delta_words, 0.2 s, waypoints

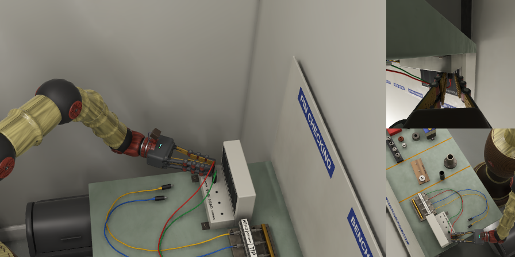R 76 1336 1026, 95 4 -30, 30 2 95, 22. Camera 1400, 2 75 66, 100 -3 0

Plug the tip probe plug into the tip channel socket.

R up 1 tipaway 0 open 2
